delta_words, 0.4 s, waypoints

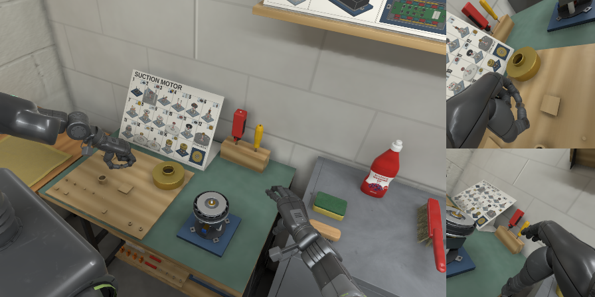R 194 716 579, -23 76 61, -16 -64 75, 96, tips 15 -12 123, 21 106 124, 4 106 125, -13 107 122, -28 104 102. L -307 790 804, 0 100 0, -94 0 -33, 3, tips 18 -34 106, 19 -58 107, 6 -45 62, -10 -43 56, -22 -42 51. Base. Camera 868, 4 64 77, 100 -7 0

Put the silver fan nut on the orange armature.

R right 0 tipaway 0t500500500r500500500 L right 126 up 34 near 71 ccw 6 close 3t500497499i501504498m500500500r500501500l501501501 B500500500
